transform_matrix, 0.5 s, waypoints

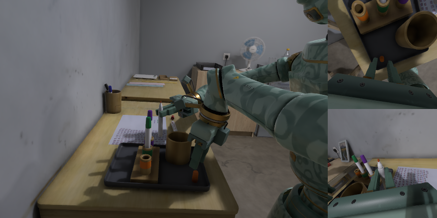R 625 96 121, 67 72 -19, 72 -69 -6, 14. L 475 264 69, 17 -6 -98, -34 -94 0, 28. Base. Camera 454 729 358, 23 -92 -32, -96 -27 6
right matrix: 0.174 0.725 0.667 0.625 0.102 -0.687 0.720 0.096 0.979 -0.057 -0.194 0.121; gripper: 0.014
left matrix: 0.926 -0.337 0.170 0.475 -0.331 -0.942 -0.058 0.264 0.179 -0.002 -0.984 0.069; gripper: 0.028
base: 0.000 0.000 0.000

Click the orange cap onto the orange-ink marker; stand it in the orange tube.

right matrix: 0.135 0.737 0.663 0.623 0.133 -0.676 0.724 0.100 0.982 -0.009 -0.189 0.123; gripper: 0.000
left matrix: 0.926 -0.336 0.170 0.475 -0.331 -0.942 -0.058 0.264 0.179 -0.002 -0.984 0.069
